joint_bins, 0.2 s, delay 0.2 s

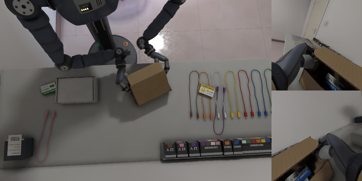R joints 25 10 -83 92 -59 -95 155, 485 19 910, 88 31 -36, 43 -83 34, 2, tips 16 41 124, 22 62 128, 4 53 125, -12 48 122, -27 51 110. L joints 17 48 -75 112 -57 -85 170, 479 227 911, 90 -26 -35, -38 -86 -34, 2, tips 17 -42 123, 21 -64 127, 4 -54 125, -13 -50 121, -28 -52 109. Torso joints 771. Base. Camera 614 -19 1778, -12 7 -99, 41 91 1

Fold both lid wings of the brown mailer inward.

130 133 127 133 129 132 125 32 128 121 128 127 135 127 128 135 129 128 135 128 128 134 128 129 133 128 130 130 134 126 32 128 134 128 128 122 127 128 122 128 128 120 128 128 121 128 128 128 128 128
